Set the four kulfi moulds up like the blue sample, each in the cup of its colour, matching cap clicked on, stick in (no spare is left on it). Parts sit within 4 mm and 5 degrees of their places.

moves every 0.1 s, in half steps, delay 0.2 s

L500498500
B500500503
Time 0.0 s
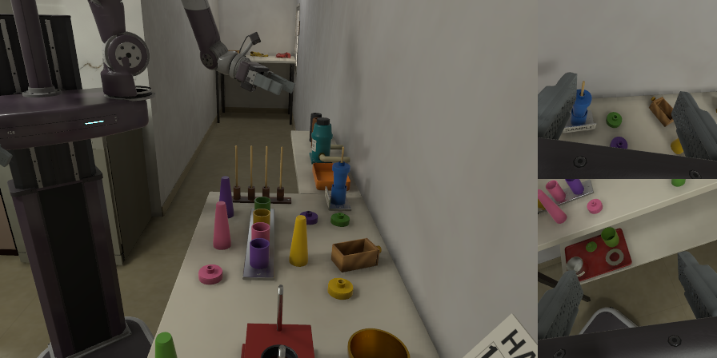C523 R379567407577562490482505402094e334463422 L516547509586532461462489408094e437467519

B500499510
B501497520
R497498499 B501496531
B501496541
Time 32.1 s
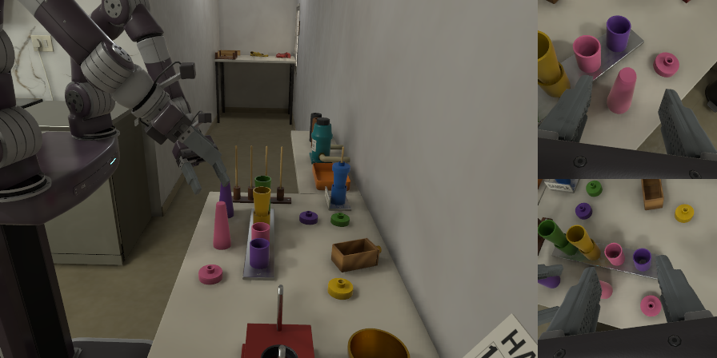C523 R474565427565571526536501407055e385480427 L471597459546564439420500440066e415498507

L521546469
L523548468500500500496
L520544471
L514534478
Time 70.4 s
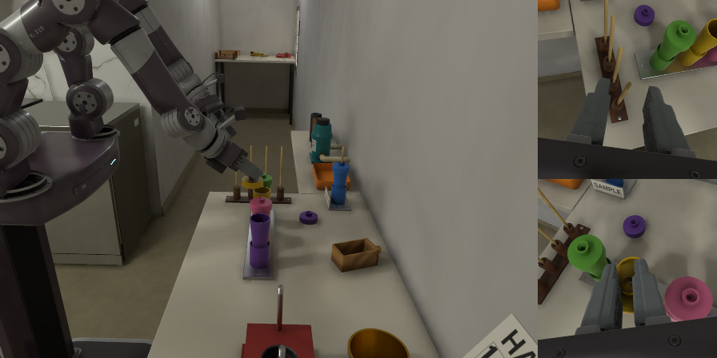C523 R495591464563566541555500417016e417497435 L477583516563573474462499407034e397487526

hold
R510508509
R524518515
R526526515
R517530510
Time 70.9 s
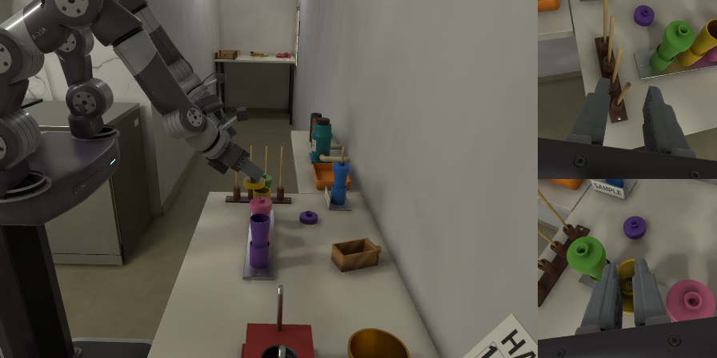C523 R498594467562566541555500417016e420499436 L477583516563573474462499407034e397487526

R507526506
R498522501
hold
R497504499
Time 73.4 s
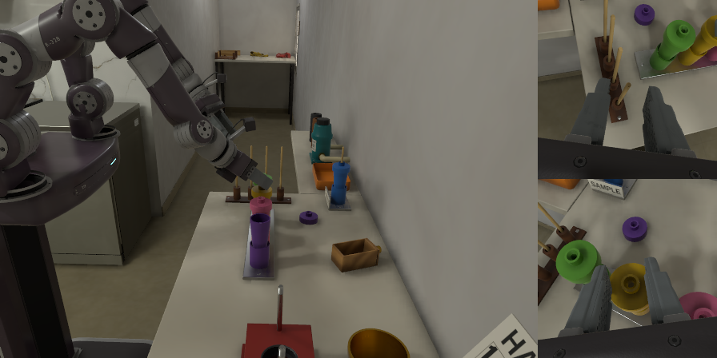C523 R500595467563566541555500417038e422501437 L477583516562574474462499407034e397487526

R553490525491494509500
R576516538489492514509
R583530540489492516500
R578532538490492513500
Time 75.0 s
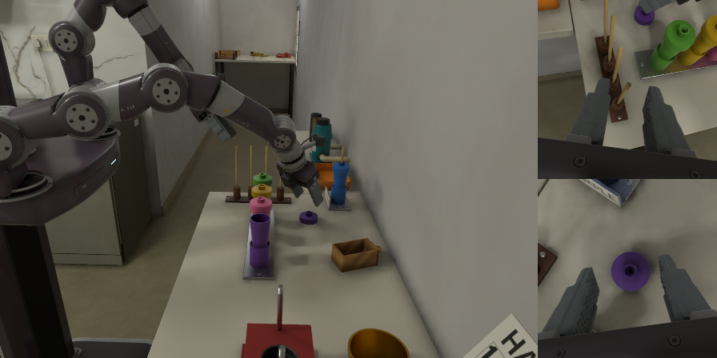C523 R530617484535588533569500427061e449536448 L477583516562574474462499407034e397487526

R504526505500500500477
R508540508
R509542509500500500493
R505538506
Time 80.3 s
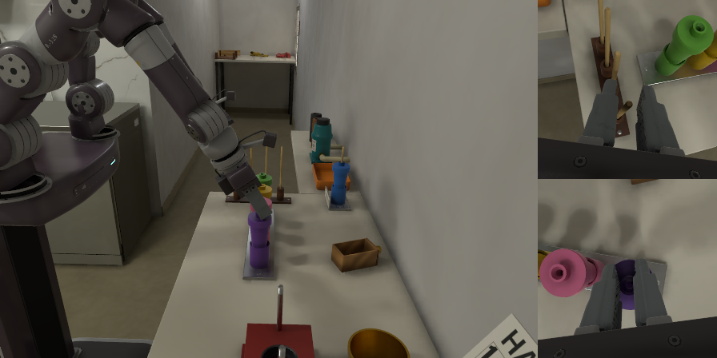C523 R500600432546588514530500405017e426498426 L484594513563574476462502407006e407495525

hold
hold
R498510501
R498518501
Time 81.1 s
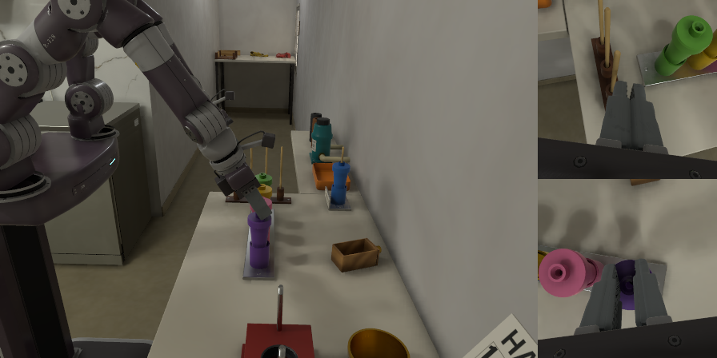C523 R499600432548587514530499405018e426498426 L483594513564573475462502407004e407495525

hold
R498514501
R498502501500500504517
R500498500
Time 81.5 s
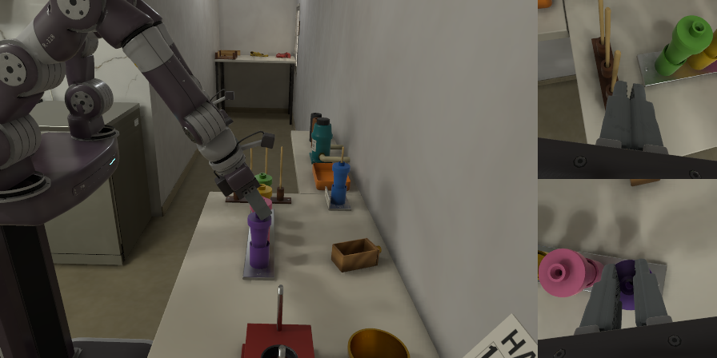C523 R499600432547587514530499405018e426498426 L483594513563573475462502407004e407495525

hold
hold
R496496502 L498496501
R494480501 L500482500
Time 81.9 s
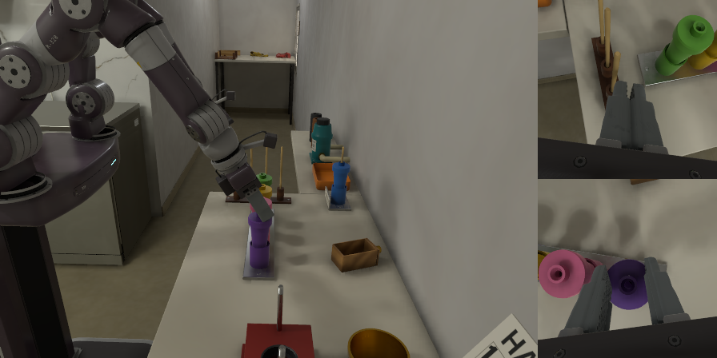C523 R500600432546588514530500405035e426498426 L484594513563574476462502407004e407495525

R488460499 L497464499
R479450496500500496500 L497448499
R467454495503498492500 L497442499
R451472493506496489500 L497442499
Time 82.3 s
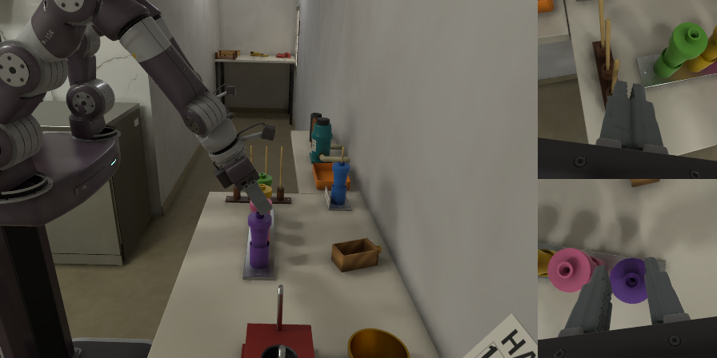C523 R497592431548587515530499405035e421494426 L484586513563574476462502407004e404490525

R438492493506494484500 L499444498498502501500
R431500491507494482500 L498444496
R425502489506496480500e421514496 L499440494500506500500
R426504491506496480500 L502438484500510500500
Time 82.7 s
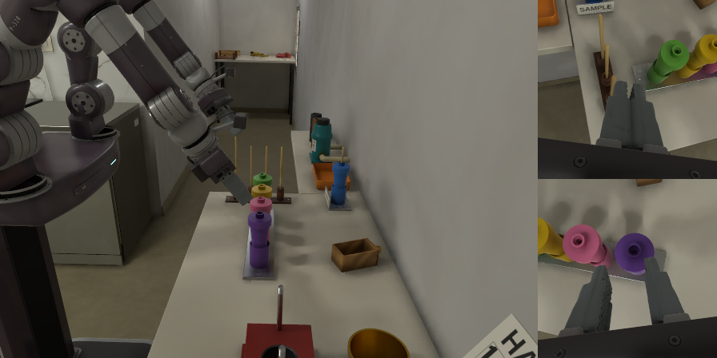C523 R486590430556580520533501406035e408490424 L484575512562574475461501408004e398483525

R443504495504496485500 L509446457500514500500
R463504497502496490500e477502497 L520452421500518500500e498494495
R484504498 L529464393498522501500e523498479
L532472376498522501500
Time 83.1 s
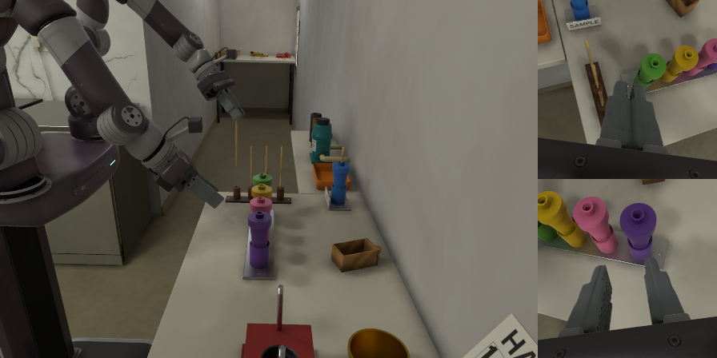C523 R474590428566571524535499406035e396493424 L486563503560574469453502412004e395481523

L533476372497522499500
L530478371497522499500
L530478371497522499500
R496498502502500499500 L529478373497522499500
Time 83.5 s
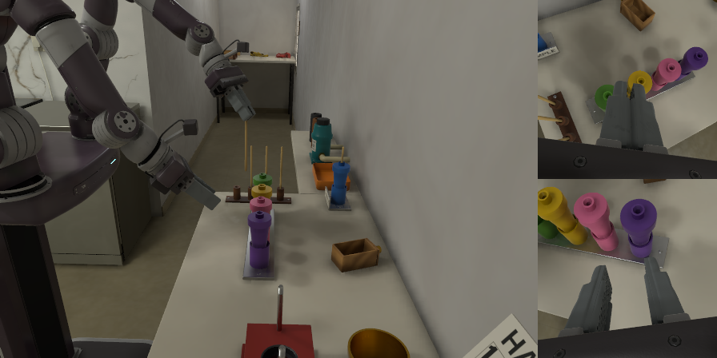C523 R474590428566571524535499406035e396492424 L495558473552575459438501422004e404483516

L526484381496520500500
R498498501 L523492398496518500500
L514504428497514499500
L506512460497510499500
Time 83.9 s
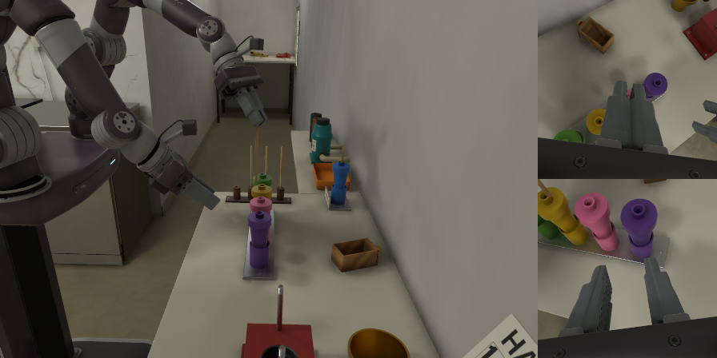C523 R473590428566571525535500406035e396492424 L500556451547575452428500430004e415489506

L501508487497506499500
L497502499
hold
hold
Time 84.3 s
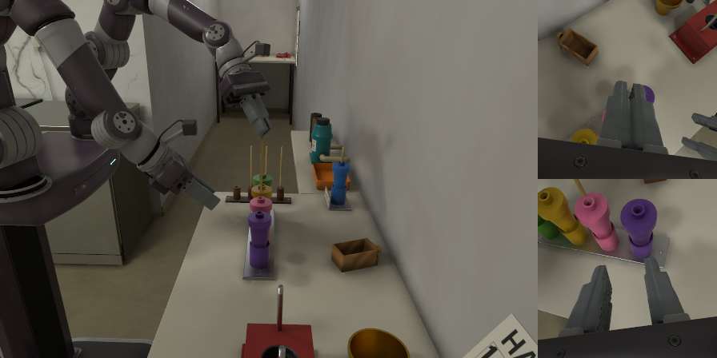C523 R473590428566571525535500406035e396492424 L501558446545574449425500434004e417491504

hold
hold
L499498503
hold
L499498503
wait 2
L499508503
L499518503
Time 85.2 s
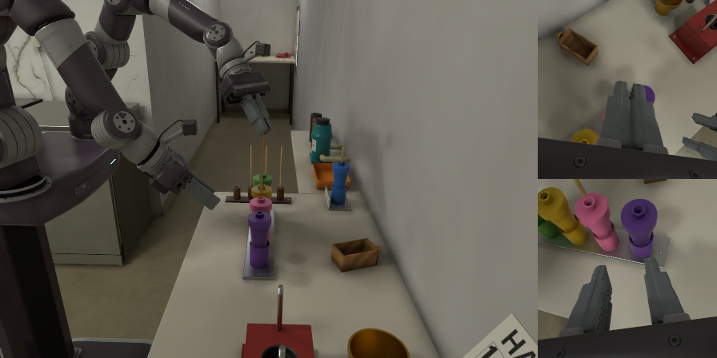C523 R473590428566571525535500406035e396492424 L502558446545574449425500434004e418491504

L499526503
L496530502
L496534502
L496538502
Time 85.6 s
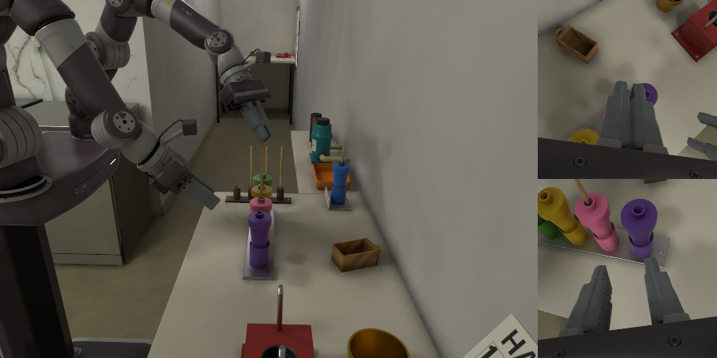C523 R473590428566571525535500406035e396492424 L502564446544574449425500434004e419493503

L498554501
L498568501
L498576501
L499572503
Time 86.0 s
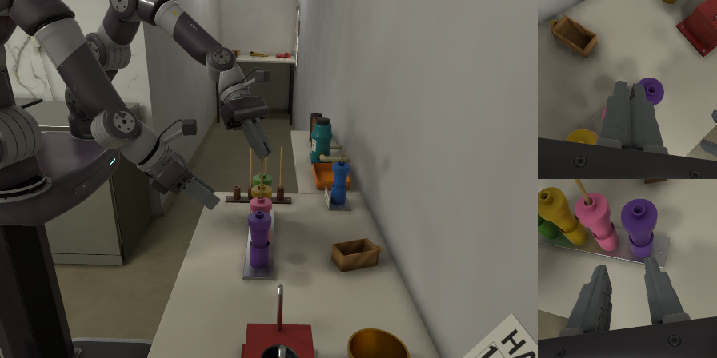C523 R473590428566571525535500406035e396492424 L502575446544574449425500434004e423496501

L497560503
L497546503
L496532502
L496524502
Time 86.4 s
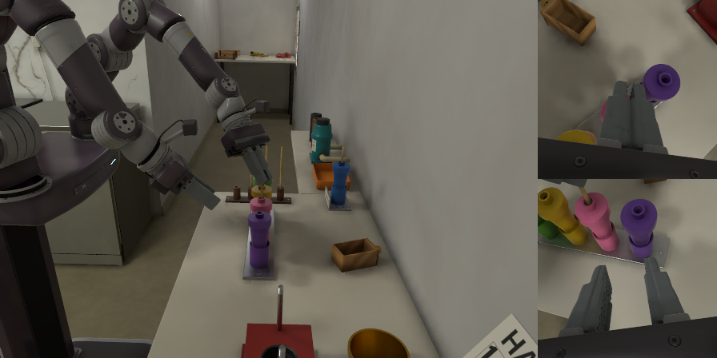C523 R473590428566571525535500406035e396492424 L502589446544574450425500434004e428502499

L498512501
hold
hold
hold
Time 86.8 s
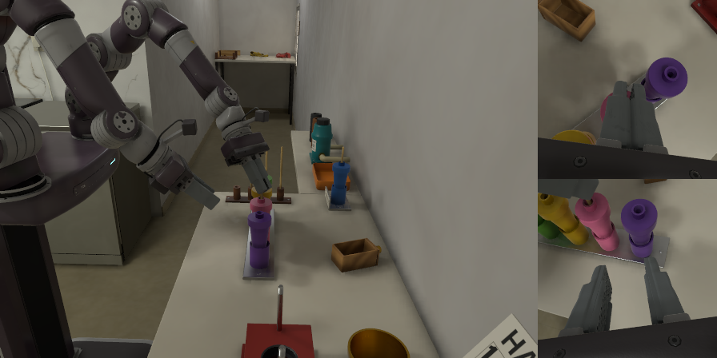C523 R473590428566571525535500406035e396492424 L502592446545574449425500434004e429504498

L498502501500500500520
hold
L498498501
hold
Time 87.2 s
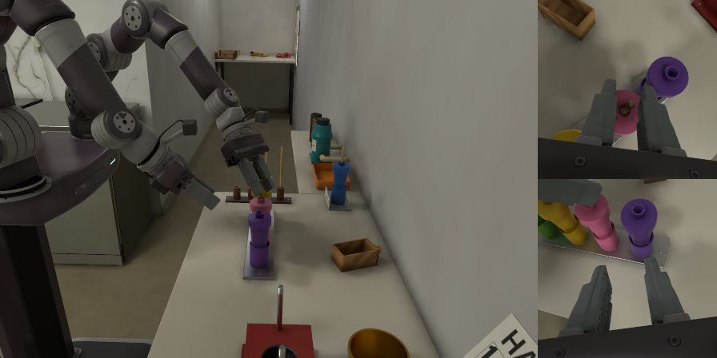C523 R474590428566571525535500406035e396493424 L502593446545574449425500434024e429505498

L495488504
L494474505
L492458508
L492446508
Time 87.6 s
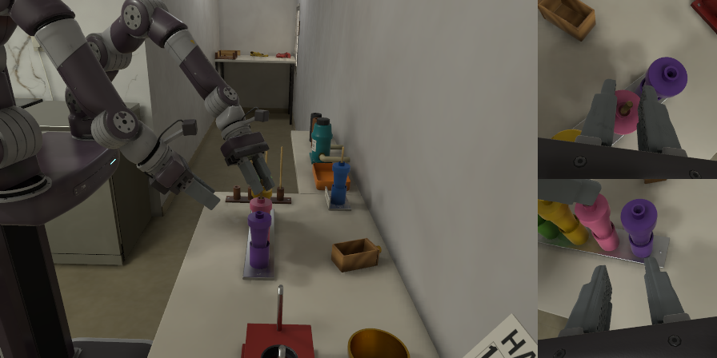C523 R473590428566571525535500406035e396492424 L501591447545574449425500434024e428503499

L490444517
L487448530500496500500
L484462557500490500503
L479482590500484500500
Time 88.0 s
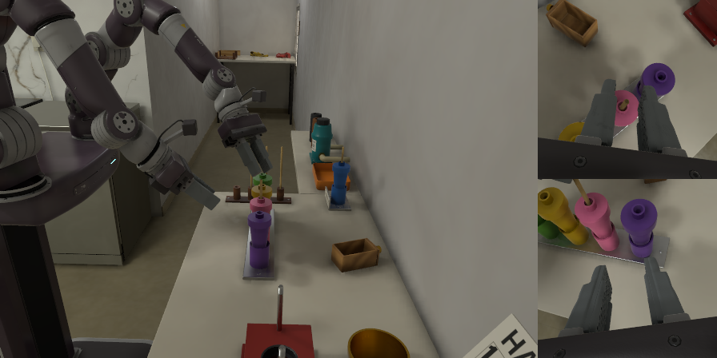C523 R473590428566571525535500406035e396492424 L499578452546574450427500432025e422496503

L476496614500480500500
L476502622500478500500
L475506625500478500504e468478547
L475506625502478499500e469480544
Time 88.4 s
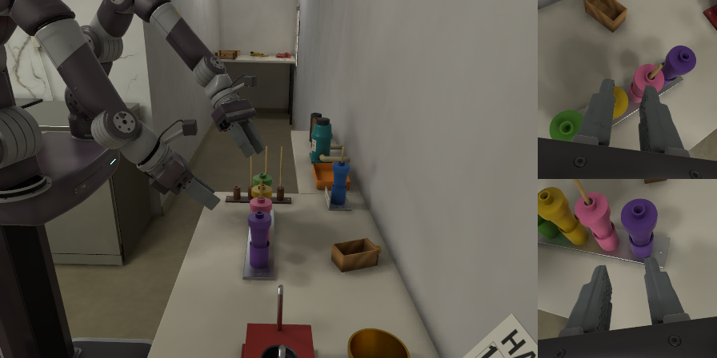C523 R473590428566571525536500407035e396492423 L495577472552573456436500423027e414490513

L476506622502476499500e468486541
L473506621500476500500e469488538
L475506616500478500504
L482510607502478499500
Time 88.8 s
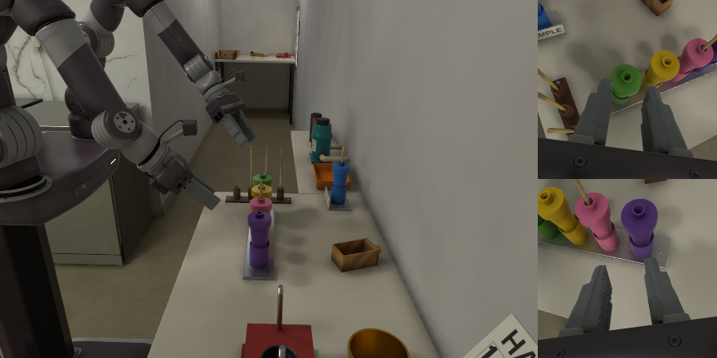C523 R473590428566571525536500407035e396493423 L488578501560572466451499413035e407486522

L492516580503480501500
L502522545503486501500
L506520519502490499500
hold
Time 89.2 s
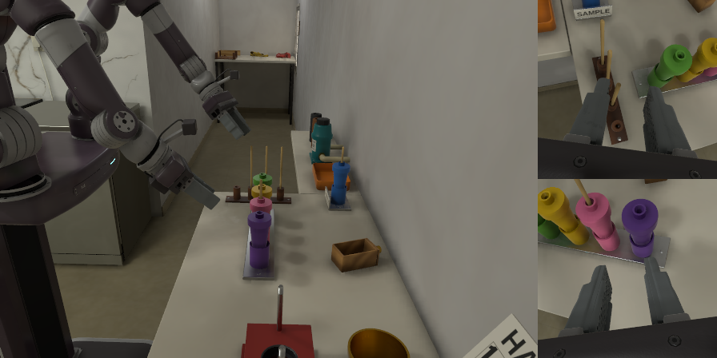C523 R473590428566571525535500406035e396492423 L487581515563573473461500408035e406487527

hold
L498498501
hold
L504506498500500500496
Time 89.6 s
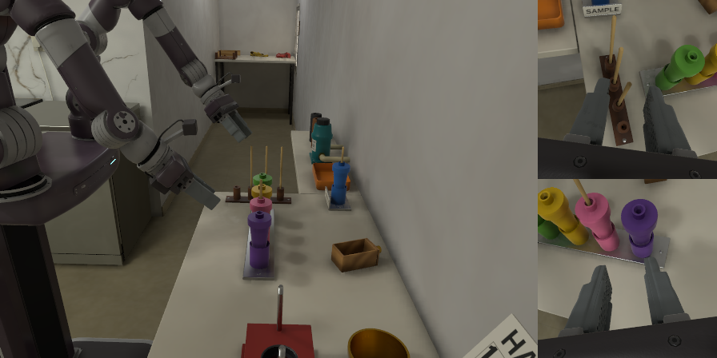C523 R473590428566571525535500406035e396492423 L488583516564572475463500407035e407488527

L510518493
L517530490500500500494
L523540488
L523538488502500499496
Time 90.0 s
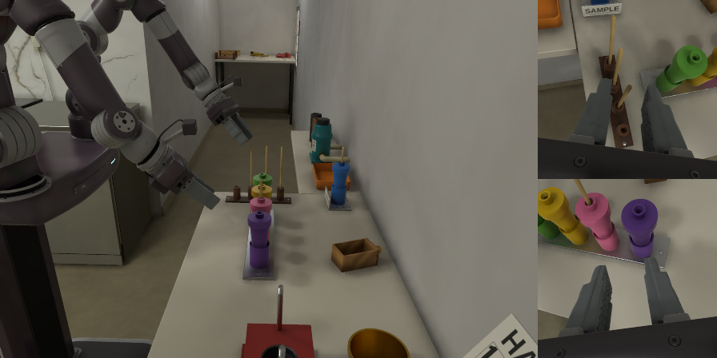C523 R473590428566571525535500406035e396492424 L490587515564573475463500407026e411490526

L517530490
L511518495
hold
hold
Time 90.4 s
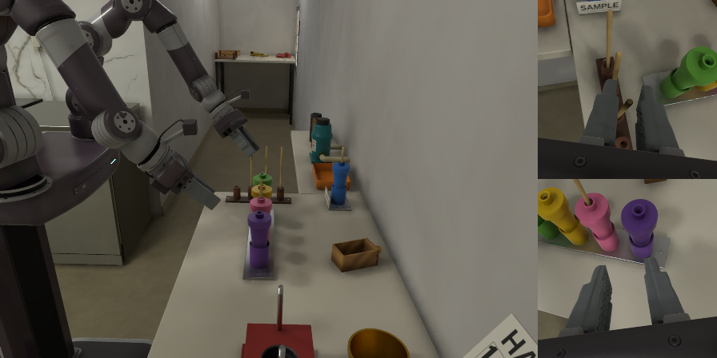C523 R473590428566571525535500406035e396492424 L495594513564573475463501407022e417496525

hold
L497498499500500500478
hold
hold
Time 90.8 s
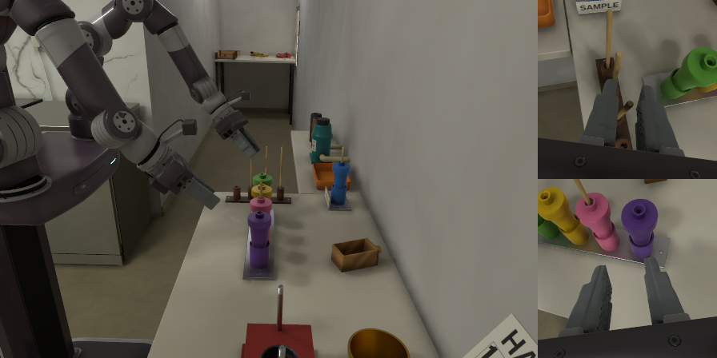C523 R473590428566571525535500406035e396492424 L495594513564573475463501407022e417496525

L498498501
hold
hold
L498482501
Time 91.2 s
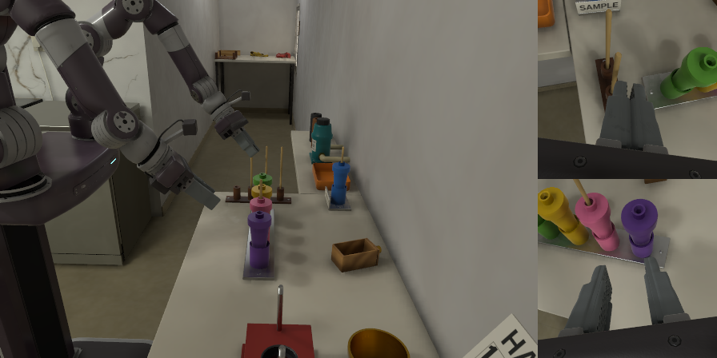C523 R473590428566571525535500406035e396492424 L495594513564573475463501407004e417496525

L498462501
L497448499
L498440496
L500434491500502500500
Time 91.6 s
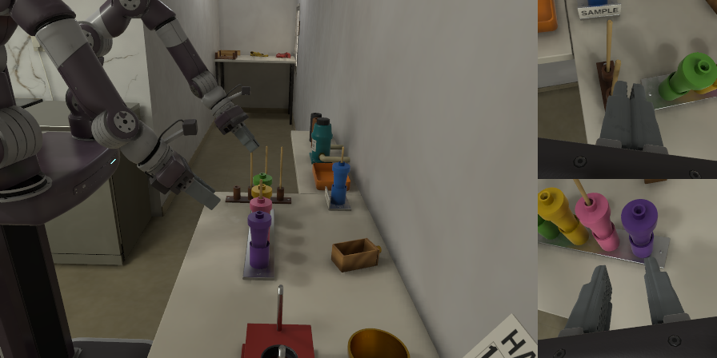C523 R473590428566571525535500406035e396492424 L495585513564573475463501407004e414492525

L504428479500506500500
L511426447498512501500
L520424417497518499500
L522430411497520499500
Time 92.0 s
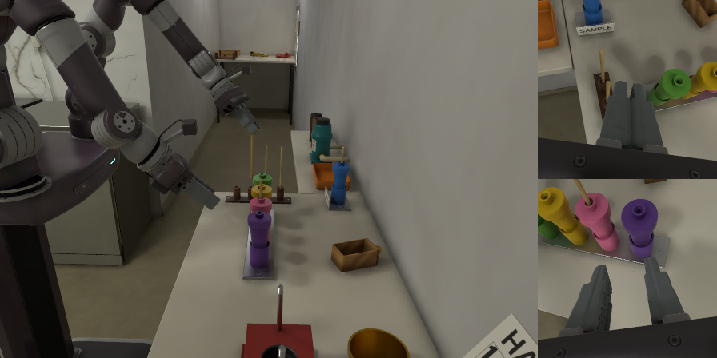C523 R473590428566571525535500406035e396492424 L497570504562573471457501410004e408484523

L520438421498518501500
L516448434498514501500
L513460446498510501500
L508480459499508498500
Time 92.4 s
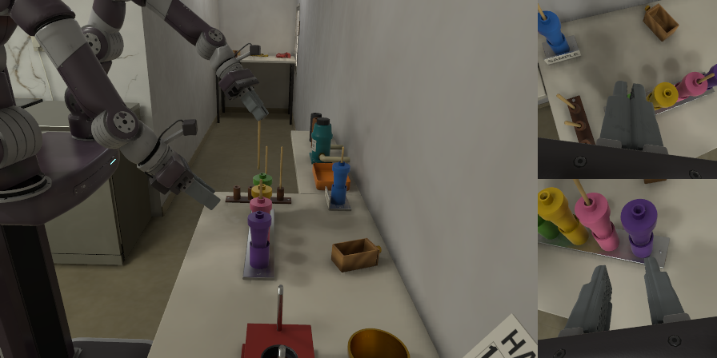C523 R473590428566571525535500406035e396492424 L502558488558573464447500415004e408484519

L505500472499508498500
L502504484500506500500
hold
hold
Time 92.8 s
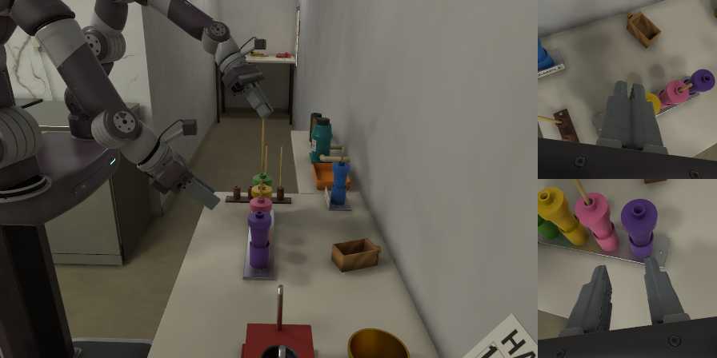C523 R474590428566571525535500406035e396492424 L503558483556573461443500418004e410485517

hold
hold
L498508501
L498518501
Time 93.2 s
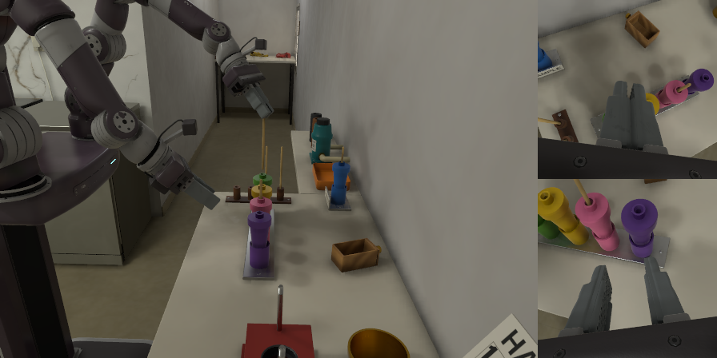C523 R473590428566571525535500406035e396492424 L503558483556573461443500418004e410485517

L498526501
L498530501
L498534501
L498538501
